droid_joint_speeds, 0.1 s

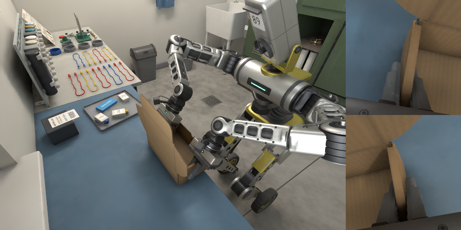R joints 113 33 -116 108 -115 62 -96, 539 -117 843, 62 1 -79, 2 -100 0, 10. L joints 114 31 -119 109 -115 63 -91, 529 113 831, 60 1 -80, 2 -100 0, 9. Torso joints 243. Base. Camera 764 422 1428, -38 -67 -64, -86 51 -2

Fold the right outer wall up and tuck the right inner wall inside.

[-0.05, -0.06, -0.04, -0.01, -0.09, 0.02, 0.05, 0.93, 0.00, 0.00, 0.00, 0.00, 0.00, 0.00, 0.00, 0.94, -0.001, 0.000, 0.000, 0.00]
